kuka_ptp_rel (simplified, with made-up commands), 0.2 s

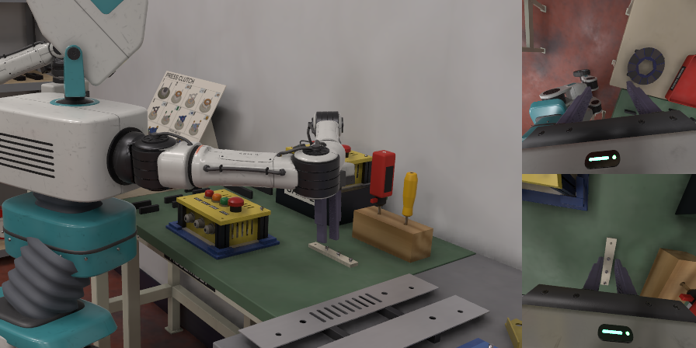R joints 96 76 -90 102 -91 100 -42, 411 -445 43, -4 -9 -99, 93 -37 0, 27. L joints 110 71 -76 125 115 -112 -28, 316 300 168, 0 0 -100, 100 4 0, 84. Torso joints 287. Base. Camera -907 -1059 598, 82 50 -27, 53 -85 3

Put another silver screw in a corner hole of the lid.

R: PTP_REL {A1 -0.29, A2 0.00, A3 -0.10, A4 0.08, A5 -0.14, A6 -0.37, A7 -0.18}
